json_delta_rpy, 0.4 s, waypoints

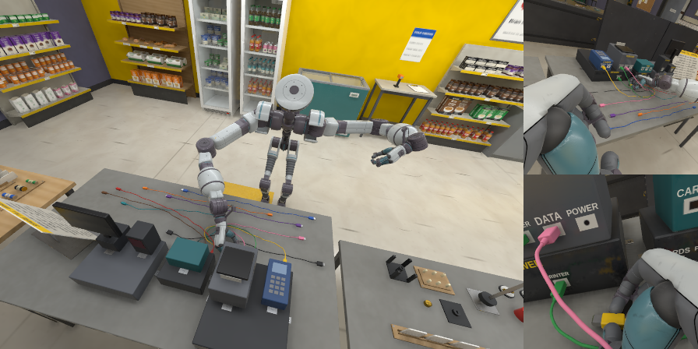R 1004 -137 2, 18 69 -70, 97 -25 0, 3, tips 25 40 132, 27 73 134, 8 54 91. L 441 521 346, -20 -73 -65, -97 26 1, 10, tips 24 -36 133, 26 -80 135, 9 -55 93. Base. Camera 1491 18 1013, -74 -9 -67, -20 98 9

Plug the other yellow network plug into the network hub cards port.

{"right": {"position": {"x": -1.6, "y": -6.5, "z": 14.7}, "rotation": {"roll": 0.0, "pitch": 0.0, "yaw": -1.5}, "grip": 0.00, "thumb": {"thumb_x": 0.4, "thumb_y": 10.8, "thumb_z": -3.7}, "index": {"index_x": 1.3, "index_y": -10.4, "index_z": -3.9}, "middle": {"middle_x": 0.5, "middle_y": 0.0, "middle_z": -6.6}}, "left": {"position": {"x": 0.1, "y": 0.0, "z": 0.0}, "thumb": {"thumb_x": 0.1, "thumb_y": -0.1, "thumb_z": 0.0}, "index": {"index_x": -0.1, "index_y": 0.1, "index_z": 0.0}, "middle": {"middle_x": 0.0, "middle_y": -0.1, "middle_z": -0.7}}}
